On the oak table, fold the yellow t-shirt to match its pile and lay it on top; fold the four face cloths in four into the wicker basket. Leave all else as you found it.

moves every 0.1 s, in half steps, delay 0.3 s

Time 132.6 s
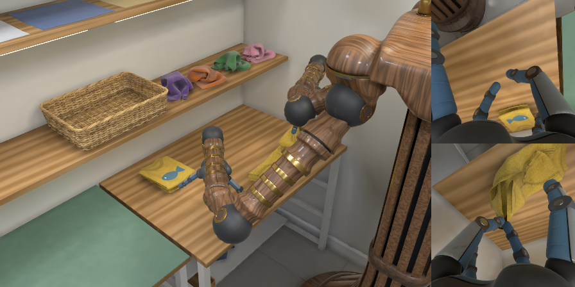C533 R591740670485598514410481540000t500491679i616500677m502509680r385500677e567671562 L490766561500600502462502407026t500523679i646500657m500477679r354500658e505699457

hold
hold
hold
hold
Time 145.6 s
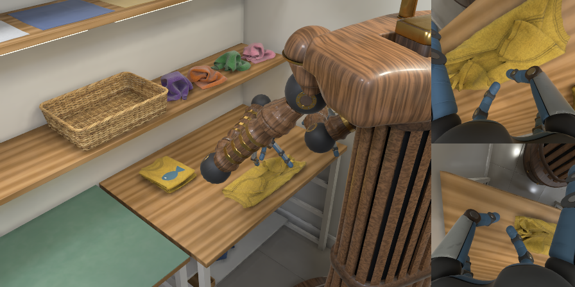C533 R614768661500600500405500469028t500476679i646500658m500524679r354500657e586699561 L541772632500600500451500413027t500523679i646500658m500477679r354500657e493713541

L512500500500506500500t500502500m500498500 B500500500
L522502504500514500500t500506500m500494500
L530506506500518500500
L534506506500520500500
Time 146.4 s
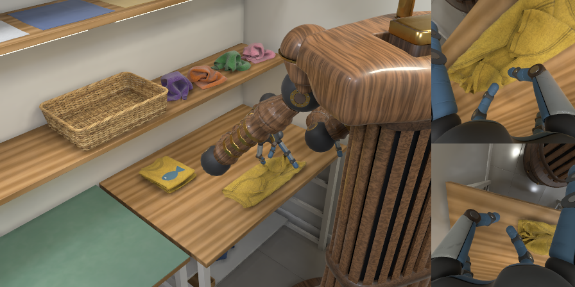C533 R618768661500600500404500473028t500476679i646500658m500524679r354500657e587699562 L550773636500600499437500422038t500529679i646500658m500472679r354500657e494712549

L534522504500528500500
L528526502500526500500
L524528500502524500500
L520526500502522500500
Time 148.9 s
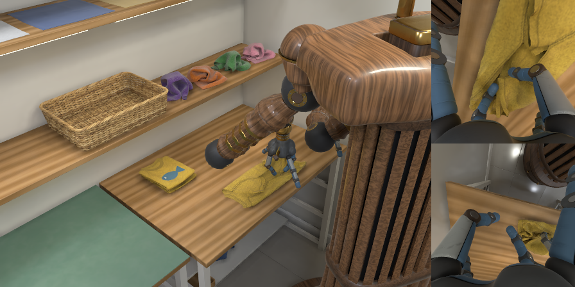C533 R618768661500600500404500473028t500476679i646500658m500524679r354500657e586699562 L565790634500600500409500459038t500529679i646500658m500471679r354500657e497711557

Lt500495500m500505500
Lt500495500m500505500
Lt500495500m500505500
Lt500495500m500505500
Lt500495500m500505500
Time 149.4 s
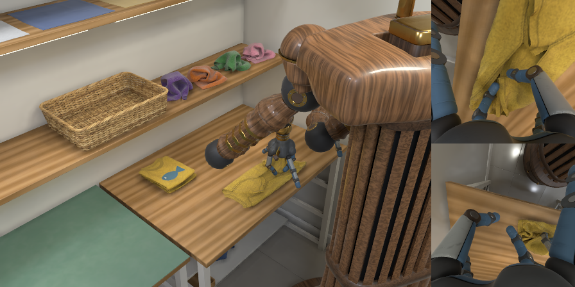C533 R618768661500600500404500473028t500476679i646500658m500524679r354500657e586699562 L565790635500600500409500459030t500524679i646500658m500475679r354500657e497711557

Lt500495500m500505500
Lt500494500m500506500
Lt500494500m500506500
Lt500494500m500506500
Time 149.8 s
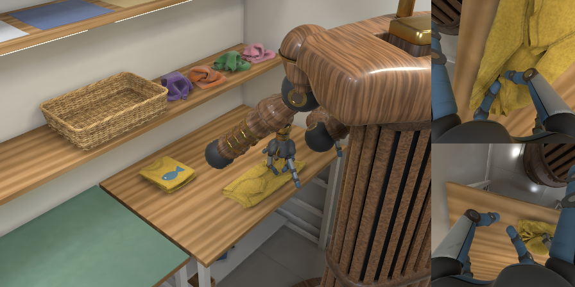C533 R618768661500600500404500473028t500476679i646500658m500524679r354500657e586699562 L565790635500600500409500459018t500517679i646500658m500480679r354500657e497711557

Lt500494499m500506499
Lt500494499m500507499
Lt500494500m500507499
Lt500493500m500508500
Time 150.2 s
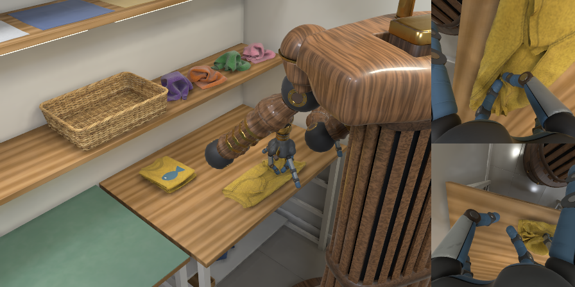C533 R618768661500600500404500473028t500476679i646500658m500524679r354500657e586699562 L565790635500600500409500459005t500510679i646500658m500486680r354500657e497711557

Lt500491498m500510495r501500501
Lt500478488i495500504m500530481r505500504
Lt500466477i493500506m500545465r507500506
Lt500462472i492500506m500552456r508500506
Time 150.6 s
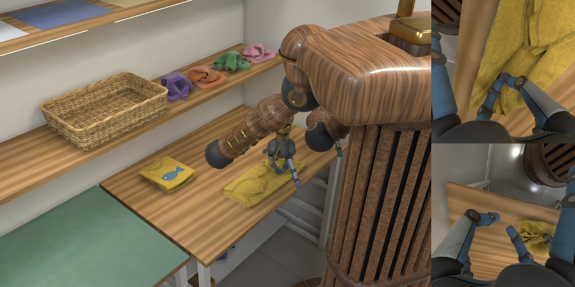C533 R618768661500600500404500473028t500476679i646500658m500524679r354500657e586699562 L565790635500600500409500459000t500508682i646500658m500488682r354500657e497711557

Li492500506r508500506
Lt500463473i492500506m500552457r508500506
Li492500505r508500505
Li492500505r508500505
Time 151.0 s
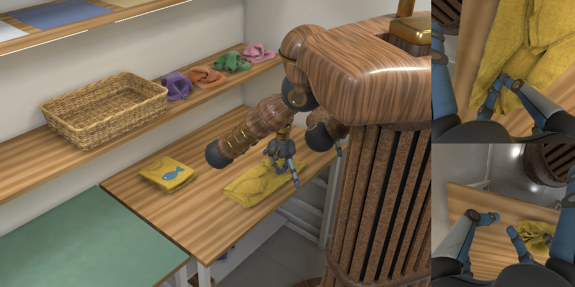C533 R618768661500600500404500473028t500476679i646500658m500524679r354500657e586699562 L565790635500600500409500459000t500506682i640500663m500488682r360500663e497711557

Li492500505r508500505
Li492500505r508500505
Li491500505r509500505
Li491500504r508500504
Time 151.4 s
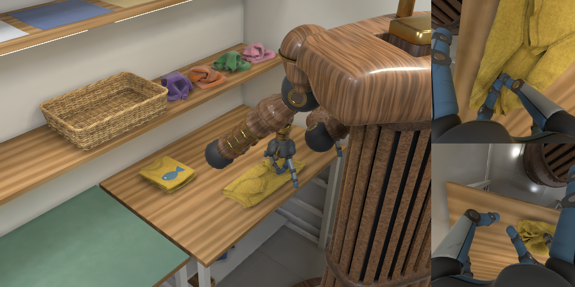C533 R618768661500600500404500473028t500476679i646500658m500524679r354500657e586699562 L565790635500600500409500459000t500506682i630500669m500488682r370500669e497711557

Li493500503r506500503
Lr505500502
hold
hold
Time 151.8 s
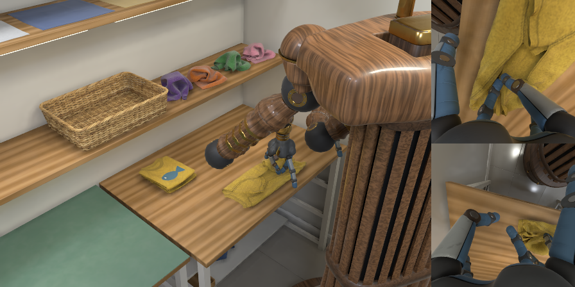C533 R618768661500600500404500473028t500476679i646500658m500524679r354500657e586699562 L565790635500600500409500459000t500506682i620500675m500488682r380500675e497711557

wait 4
L502488506500494500500
L502478512500486500500
L502472520500482500500
L502470524500478500500
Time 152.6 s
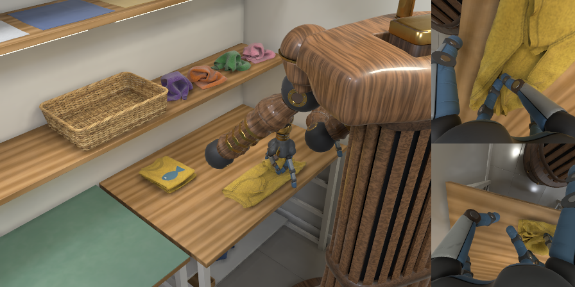C533 R618768661500600500404500473028t500476679i646500658m500524679r354500657e586699562 L565790635500600500409500459000t500506682i616500676m500488682r385500677e497711557

L502470530502476500500
L502476532502478500500
L504482530500482500500
L504486526500484500500
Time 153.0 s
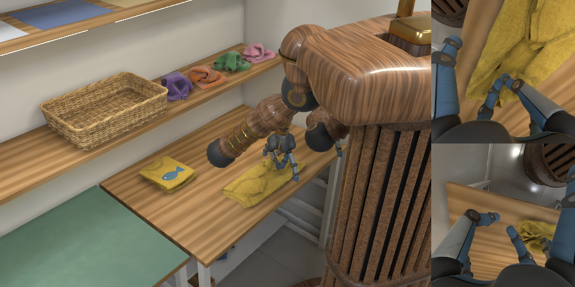C533 R618768661500600500404500473028t500476679i646500658m500524679r354500657e586699562 L565785639500600500415500447000t500506682i616500677m500488682r385500677e499711559

L502492514
L502496502
L502498498
hold
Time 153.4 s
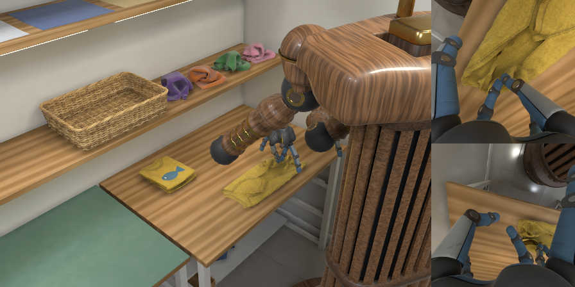C533 R618768661500600500404500473028t500476679i646500658m500524679r354500657e586699562 L565781646500600500424500435000t500506682i616500677m500488682r385500677e502711563

hold
hold
hold
R506500496500506500500 L502496508500492500500
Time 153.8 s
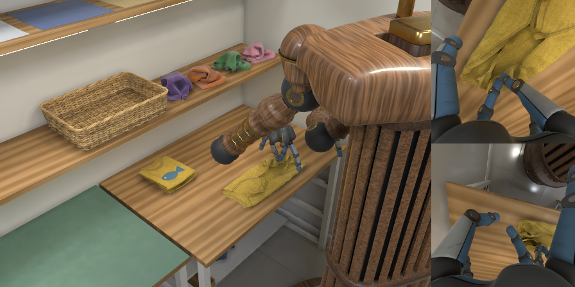C533 R618768661500600500404500473028t500476679i646500658m500524679r354500657e586699562 L565780646500600500424500435000t500506682i616500677m500488682r385500677e502711563

R508500494500512500500 L502494516500486500500
R510502492500516500500 L504494522500482500500
R510502492500518500500 L504494526500480502500
R510502490500520500500 L504492528500476502500
R510504490500520500500 L504492530502474500500
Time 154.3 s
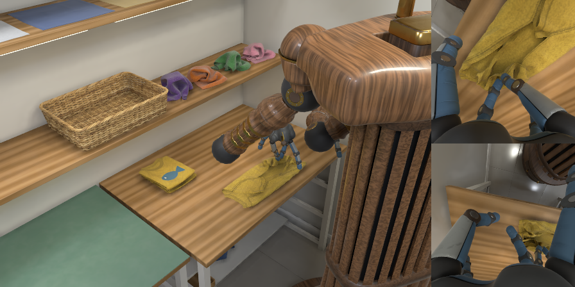C533 R619768660500600500402500479028t500476679i646500658m500524679r354500657e586698562 L565780649500600500429500429000t500506682i616500677m500488682r385500677e503711564

R508504490500522500500 L502492534502474500500e514492524
R506504490500524500500 L500492536502472500500e516488530
R502506490500526500500 L500494538502470500500
R498506490500528500500e484480504 L500496538500468500500
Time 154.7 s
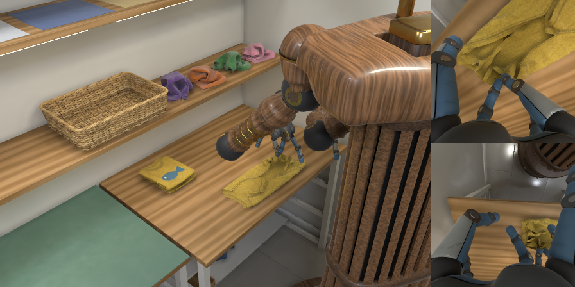C533 R621769659500600500400500494028t500476679i646500658m500524679r354500657e585697561 L565779656500600500443500418000t500506682i616500677m500488682r385500677e507710568

R496506490500528500500e484478504 L500498538500468500500
R494506492500528500500e486480502 L498500540502466500500
R490506492500528500500 L496502540502466500500
R486508492500528500500 L496504538502468502500
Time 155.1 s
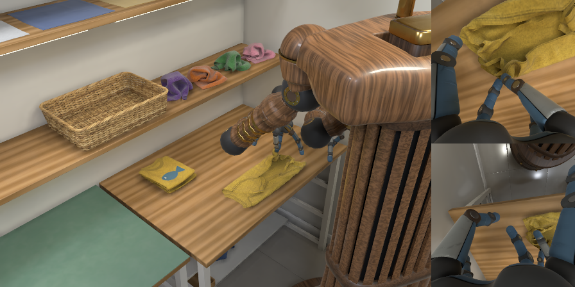C533 R620771657500600500401500515028t500476679i646500658m500524679r354500657e582693560 L565778664500600499464499407000t500506682i616500677m501488682r385500677e511709574

R484508492500526500500 L494508538502468502500
R484508492500526500500 L494510538502468500500
R482508494500526500500 L494510534502470500500
R482506496500526500500 L492510532502470500500
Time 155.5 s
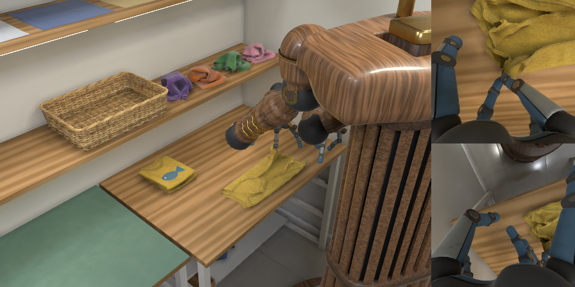C533 R617773655500600500407500536028t500476679i646500658m500524679r354500657e579689559 L564779673500600500489500401000t500506682i616500677m501488682r385500677e516707580

R484506494500524500500e488480506 L492510532502472500500
R484506494500522500500e488480504 L494510528500474500500
R484506496500520500500e492486504 L494510526500476502500
R486506496500518500500e494488504 L494510524502478502500
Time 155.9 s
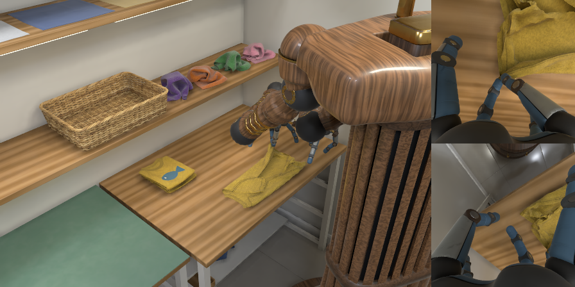C533 R613774654500600500416500554028t500476679i646500658m500524679r354500657e577686558 L562782681500600500513500401000t500506682i616500677m501488682r385500677e521705585

R488504496500516500500 L496508518502482500500
R490504496500512500500 L498506516502486500500
R496502498500506500500 L500502508502492500500
hold
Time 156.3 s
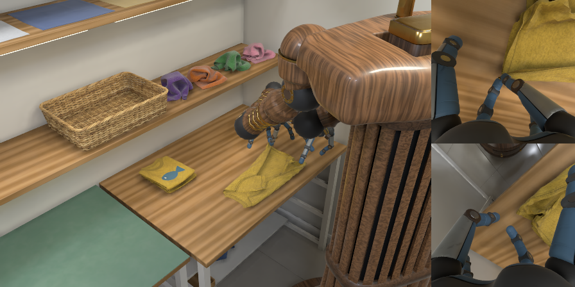C533 R609776653500600500425500566028t500476679i646500658m500524679r354500657e574682558 L560785687500600499531499405000t500506682i616500677m501488682r385500677e525702590

R502498498
hold
hold
hold
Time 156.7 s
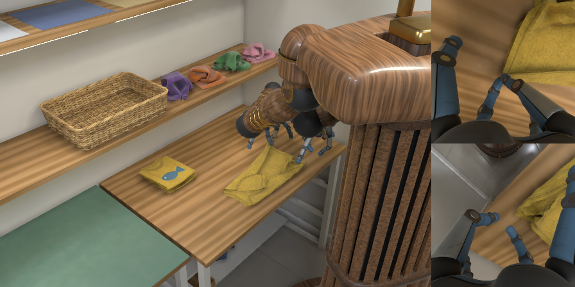C533 R608777653500600500428500569028t500476679i646500658m500524679r354500657e574681558 L560785689500600500536500407000t500506682i616500677m502488682r385500677e526701591

R494504498t500502500m500498500
R484508498t500503499i499500501m500496499r500500501
R476512496t500508497i495500504m500489495r504500503
R474516496t500502499i500500501m500498499r500500501
R472520496t500498501i502500499m500502501r499500499
R474522496
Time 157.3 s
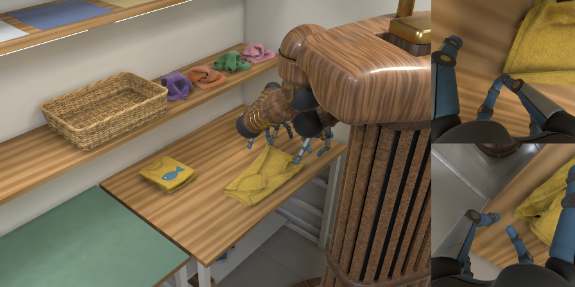C533 R606778653500600500428500569025t500478679i646500658m500523679r354500657e574681557 L560785689500600500536500407000t500506682i616500677m502488682r385500677e526701591

R478526498
R484528498e504506508
R488530500e504506510
R492528500
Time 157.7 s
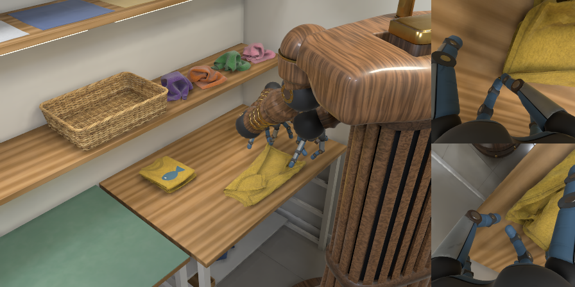C533 R600782653500600500428501569022t500479678i646500657m500521678r354500658e574682556 L560785689500600500536500407000t500506682i616500677m502488682r385500677e526701591

R496526498i502500498
R498520498
R502512498
hold
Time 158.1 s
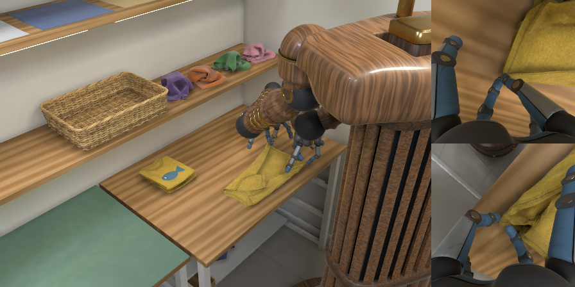C533 R597789653500600500428501569024t500478679i644500659m500522678r354500657e575683557 L560785689500600500536500407000t500506682i616500677m502488682r385500677e526701591

Rm500501501
hold
Rt500503500i502500498m500500501
Rt500505500m500497501
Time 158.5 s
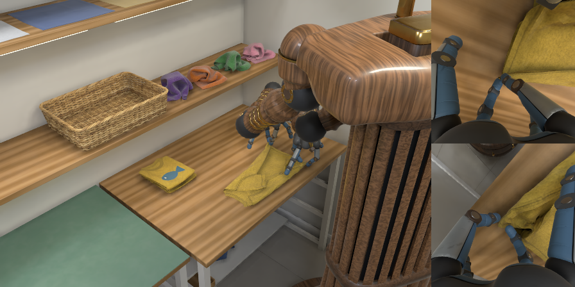C533 R596792653500600500428500569023t500478679i644500659m500521678r354500657e576685557 L560785689500600500536500407000t500506682i616500677m502488682r385500677e526701591

Rt500505500
Rt500505500m500497501
Rt500505500m500496501
Rt500505500
Rt500505500m500496501
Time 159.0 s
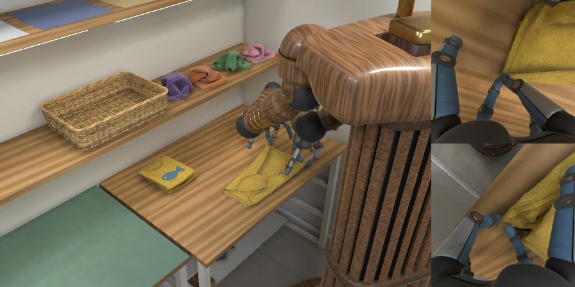C533 R596792653500600500428500569016t500482679i643500660m500518678r354500657e576685557 L560785689500600500536500407000t500506682i616500677m502488682r385500677e526701591

Rt500505500m500496501
Rt500505500m500496501
Rt500506499m500496500
Rt500507500m500501500
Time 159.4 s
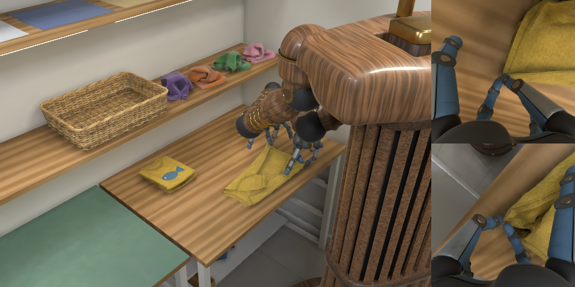C533 R596792653500600500428500569005t500488679i643500660m500513678r354500657e576685557 L560785689500600500536500407000t500506682i616500677m502488682r385500677e526701591

R504504498t500510496m500491495r501500501
Rt500520486i499500500m500473482r506500505
Rt500530476i496500504m500457467r508500506
Rt500534473i493500506m500454461r508500506
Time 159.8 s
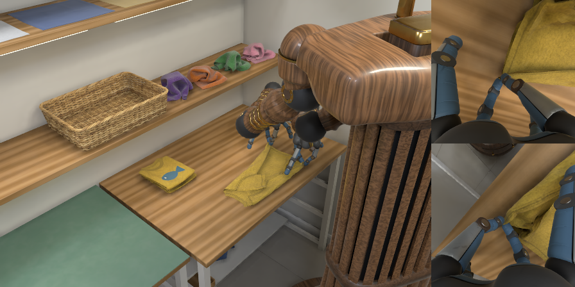C533 R596791653500600500428500569000t500491681i643500660m500511680r354500657e576685557 L560785689500600500536500407000t500506682i616500677m502488682r385500677e526701591

Ri493500505m500455462r508500506
Rt500534474i493500505r508500506
Ri493500505r508500505
Ri493500505r508500505
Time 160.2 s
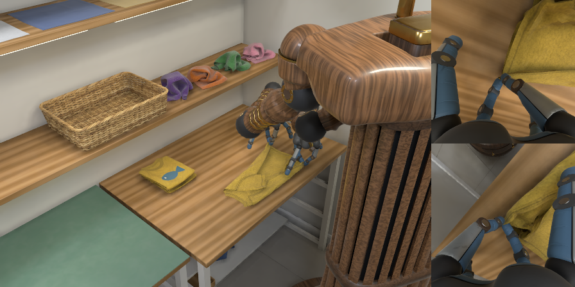C533 R596791653500600500428500569000t500492680i638500664m500510679r361500663e576685557 L560785689500600500536500407000t500506682i616500677m502488682r385500677e526701591

Rr508500505
Ri498500501r508500504
Ri501500499r508500504
Rr507500504
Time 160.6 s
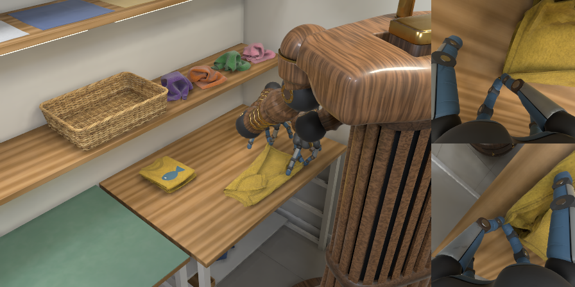C533 R596791653500600500428500569000t500492680i630500670m500510679r371500669e576685557 L560785689500600500536500407000t500506682i616500677m502488682r385500677e526701591

Ri498500501r505500503
Ri496500502r505500503
Ri495500503
Ri495500502
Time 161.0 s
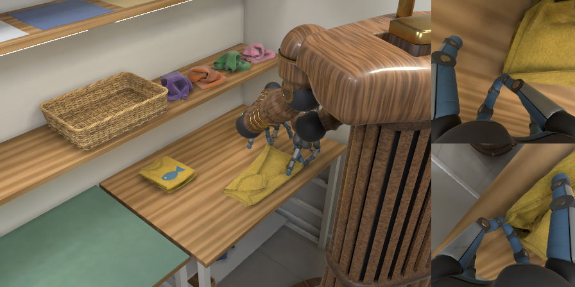C533 R596791653500600500428500569000t500492680i629500671m500510679r380500674e576685557 L560785689500600500536500407000t500506682i616500677m502488682r385500677e526701591

Ri496500502
Ri496500502
Ri495500502
R506500496
R512494492
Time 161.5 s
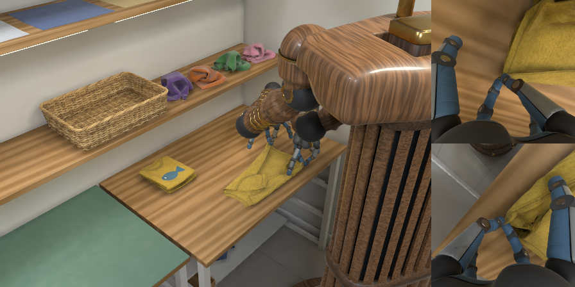C533 R596791653500600500428500569000t500492680i622500674m500510679r385500677e576685557 L560785689500600500536500407000t500506682i616500677m502488682r385500677e526701591

R516486490i497500501
R520480486
R522480484
R526484482
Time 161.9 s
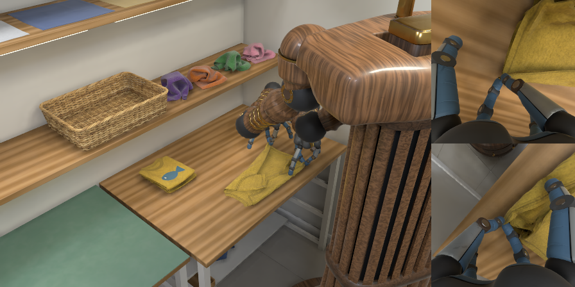C533 R597791652500600500428500569000t500492680i617500676m500510679r385500677e576685556 L560785689500600500536500407000t500506682i616500677m502488682r385500677e526701591

R528486478e498496492
R528492476e498496490
R528496474
R528500474
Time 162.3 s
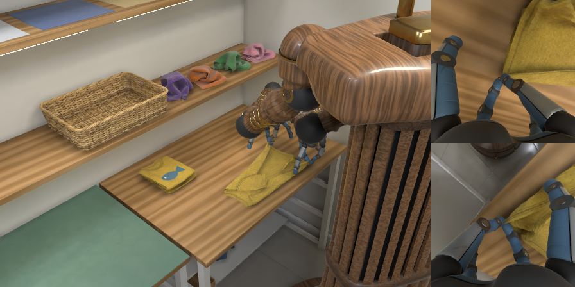C533 R602787648500600500428500569000t500492680i616500677m500510679r385500677e575684553 L560785689500600500536500407000t500506682i616500677m502488682r385500677e526701591

R526500478
R522502482
R516500486
R508500492
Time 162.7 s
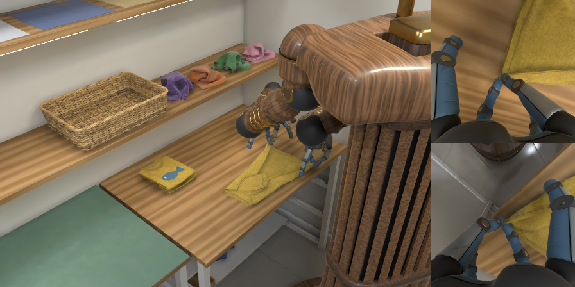C533 R608786643500600500428500569000t500492680i616500677m500510679r385500677e575684549 L560785689500600500536500407000t500506682i616500677m502488682r385500677e526701591

hold
hold
hold
R504500498504500504500 L506502494
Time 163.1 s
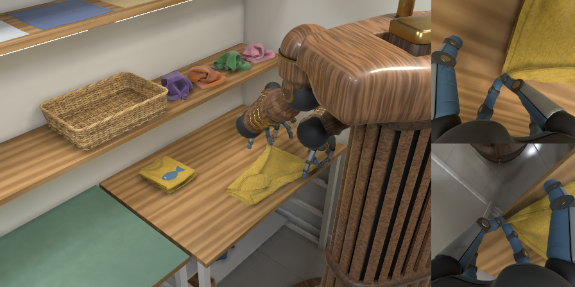C533 R610787641500600500428500569000t500492680i616500677m500510679r385500677e576685547 L560785689500600500536500407000t500506682i616500677m502488682r385500677e526701591

R504502496508500508500 L512504488498498500500
R506502496510500510500 L518504484
R506502496512500512500 L520502482498498500500
R506504494512500514500 L520498480496500498500
R506504494514500516500 L522492480496500498500
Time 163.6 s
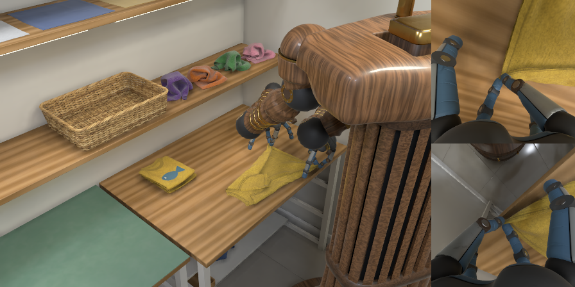C533 R610787641497600503428496569000t500492680i616500677m500510679r385500677e576685546 L561786688500600499536499407000t500506682i616500677m502488682r385500677e527702590

R506504496516500516500 L522486480496498498500e498498502
R506504496514500516500e506510486 L524480478496498498500
R506504494512500514500 L524478478496498498500
R506504496512500512500 L526482476494498498500
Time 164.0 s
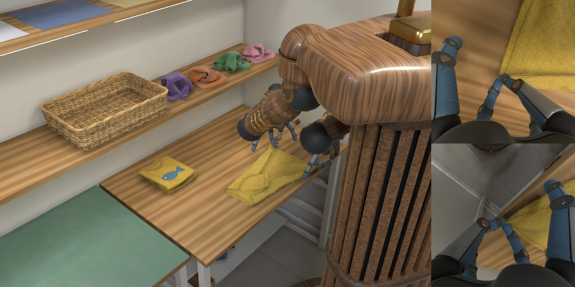C533 R611788640487598512429483568000t500492680i616500677m500510679r385500677e578687541 L565786684501600497537497407000t500506682i616500677m502488682r385500677e527703589

R504504496512500512500 L526490474
R504502496510500510500 L528498472494498500500
L528506472494498498500
L526510474496498498500
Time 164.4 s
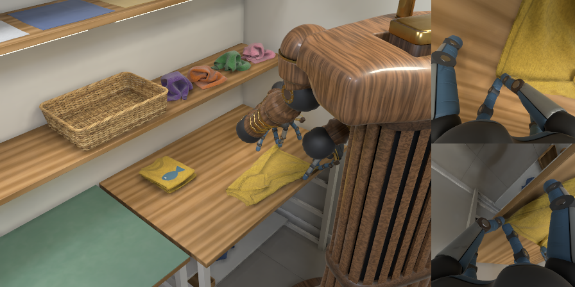C533 R611789640477595522432469566000t500492680i616500677m500510679r385500677e580690537 L570782679503600494538494408000t500506682i616500677m502488682r385500677e527704588

L522514478496498498500
L520514480
L518514482496500498500
L516514482
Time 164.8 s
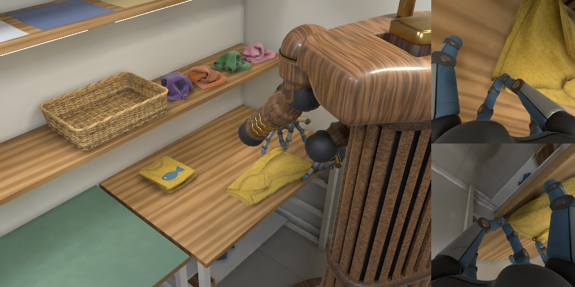C533 R612789640473593526433463564000t500492680i616500677m500510679r385500677e581691535 L576783673504600491539490409000t500506682i616500677m502488682r385500677e528707585

L514512486498498500500
L512510488498498500500
hold
hold
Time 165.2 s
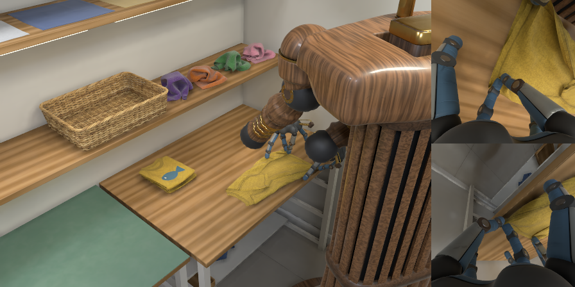C533 R611789640473593526433463564000t500492680i616500677m500510679r385500677e581691535 L579786670505599489539487409000t500506682i616500677m502488682r385500677e530709584

hold
hold
hold
hold
L508498496
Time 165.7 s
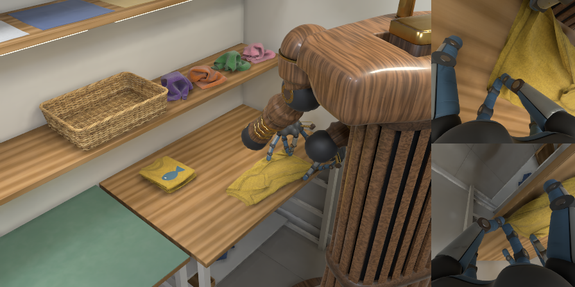C533 R611789640473593526433463564000t500492680i616500677m500510679r385500677e581691535 L581788668505599488540486409000t500506682i616500677m501488682r385500677e531710583

L514498496
L518498496
L520498494
L520500494
L518504494
L514506496
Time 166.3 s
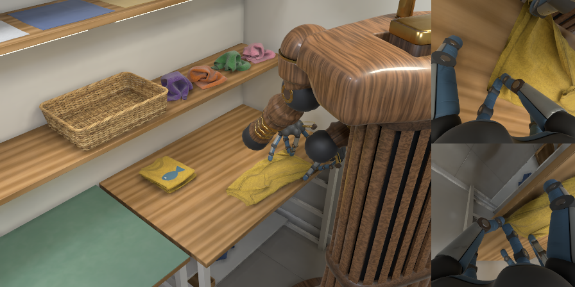C533 R611789640473593526433463564000t500492680i616500677m500510679r385500677e581691535 L583788668505599488540486409000t500506682i616500677m501488682r385500677e532710584

L512506496
L508504498
hold
hold
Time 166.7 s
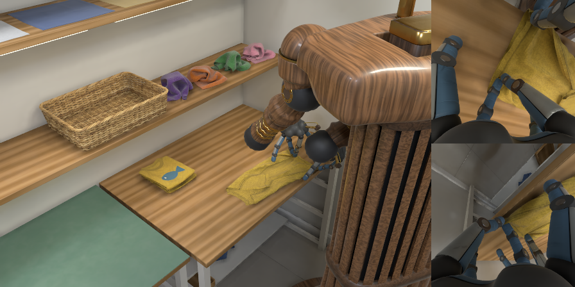C533 R611789640473593526433463564000t500492680i616500677m500510679r385500677e581691535 L586789667505599488540486409000t500506682i616500677m501488682r385500677e534710584

L500498498
hold
Lt500466476i502500500m499548461r497500499
Lt500483487i512500494m499529477r487500493
Lt500506497i517500491m499503493r474500485
Lt500509496i517500490m499490497r478500486
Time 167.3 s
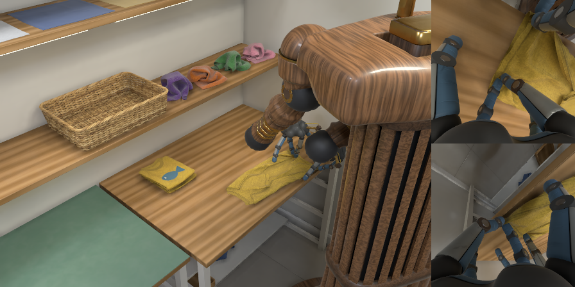C533 R611789640473593526433463564000t500492680i616500677m500510679r385500677e581691535 L587789667505599488540487409000t500506682i616500677m501488682r385500677e534711584

Lt500518499i516500489m498489498r484500489
Lt500515500i513500490m499487501
Lt500507501i510500492m500495501r491500492
Lm500499501r495500496
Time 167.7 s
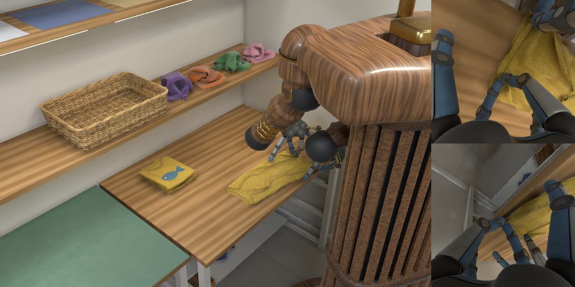C533 R611789640473593526433463564000t500492680i616500677m500510679r385500677e581691535 L587789667505599488540486409002t500510678i632500669m501488677r362500664e534711584

Lt500496499m500504499
Lt500491496i498500502m500512494r501500501
Lt500488494i493500506m500516491r507500505
Lt500493497i490500508m500510495r508500507
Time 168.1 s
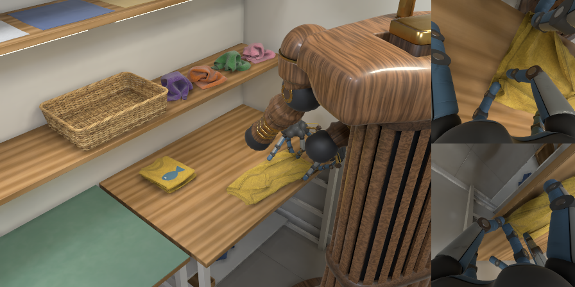C533 R611789640473593526433463564000t500492680i616500677m500510679r385500677e581691535 L587789667505599488540486409026t500523679i645500659m500477679r356500660e534711584

Lt500507504i503500497m500491505r496500497
hold
hold
hold
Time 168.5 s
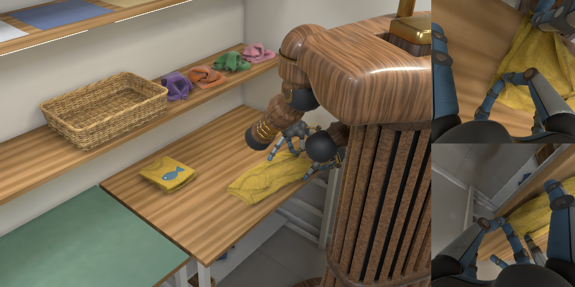C533 R611789640473593526433463564000t500492680i616500677m500510679r385500677e581691535 L587789667505599488540486409002t500512674i639500664m500491672r361500663e534711584

hold
hold
L500482502500504500500e492488512
L500464506502510500500
